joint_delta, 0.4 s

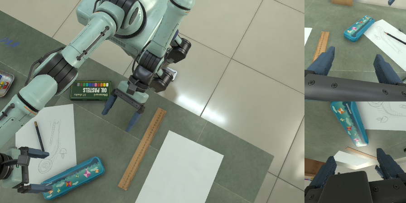R joints 88 46 -25 35 57 106 31, 5 -716 913, 49 27 -83, -68 71 -18, 94. L joints -59 66 10 94 148 20 -8, 95 -464 855, -8 -88 -46, -99 10 -3, 88. Torso joints 283. Camera 330 -640 1864, -16 27 -95, 87 49 0

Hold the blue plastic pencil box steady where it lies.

R451519468478428478424500 L394572444386498459591500
